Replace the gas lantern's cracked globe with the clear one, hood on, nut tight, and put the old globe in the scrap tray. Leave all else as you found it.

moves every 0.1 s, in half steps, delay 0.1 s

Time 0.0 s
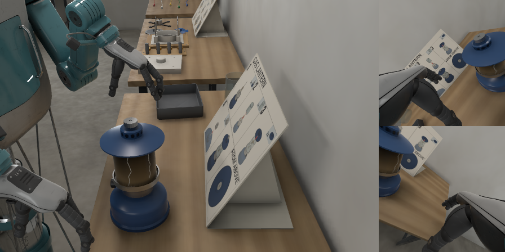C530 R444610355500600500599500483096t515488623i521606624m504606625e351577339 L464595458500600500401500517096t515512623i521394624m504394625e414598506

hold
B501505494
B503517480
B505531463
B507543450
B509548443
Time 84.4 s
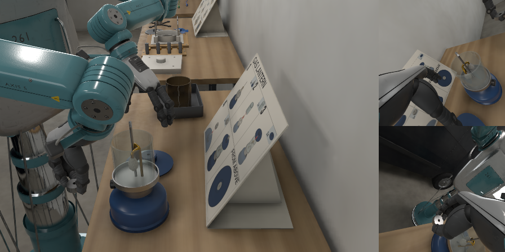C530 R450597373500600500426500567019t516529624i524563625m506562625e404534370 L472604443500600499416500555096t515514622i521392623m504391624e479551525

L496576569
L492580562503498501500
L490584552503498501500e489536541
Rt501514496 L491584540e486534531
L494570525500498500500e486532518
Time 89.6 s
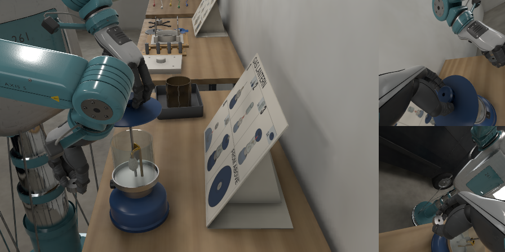C530 R450597373500600500426500567019t515529624i524563625m506562625e404535370 L468579414500600501417499556038t515482624i521428626m504430625e471534497

L500500500
Rt503514496
hold
L502504499
L501508497
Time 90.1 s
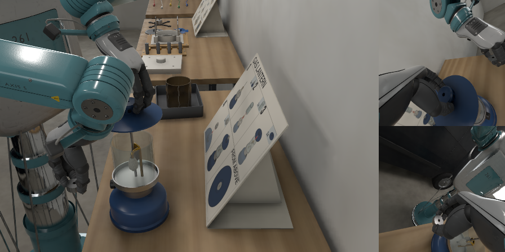C530 R450597373500600500426500567019t515529624i524563625m506562625e404534369 L468580413500600500417500556038t515482624i521428626m504430625e471534497

L499510498
L500510500
L500510500
L500510500
L500510500
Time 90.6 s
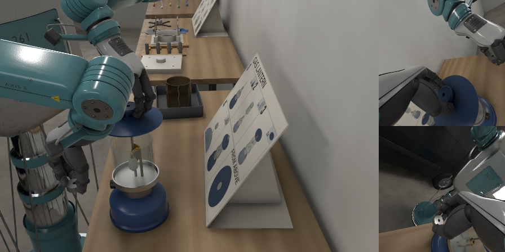C530 R450597373500600500426500567019t515529624i524563625m506562625e404534369 L469583413500600500417500556038t515482624i521428626m504430625e471536497

L500510500
L500510500
L500510500
L500510500
L500510500
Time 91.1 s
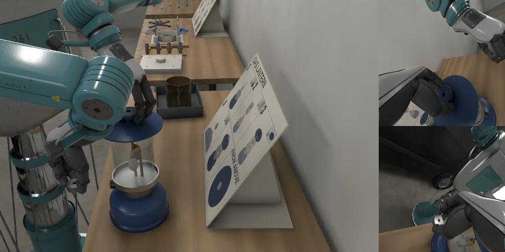C530 R450597373500600500426500567019t515529624i524563625m506562625e404534369 L469586413500600500417500556038t515482624i521428626m504430625e471537497

L500510500
L500510500
L500510500
L500510500
L500510500
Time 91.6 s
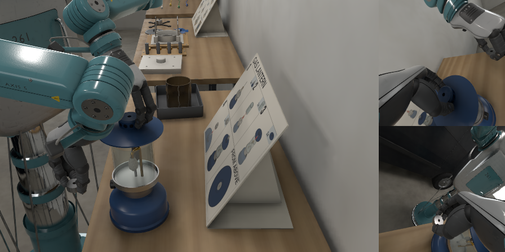C530 R450597373500600500426500567019t515529624i524563625m506562625e404534370 L469589413500600500417500556038t515482624i521428626m504430625e470539497

L500510500
L500510500
L500510500
L498510501
L498510501
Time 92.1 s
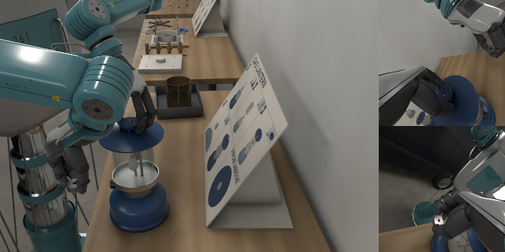C530 R450597373500600500426500567019t515529624i524563625m506562625e404534370 L469592413500600500417500556038t515482624i521428626m504430625e470541497

L500510500
L500510500
L500508500
L500506500
hold
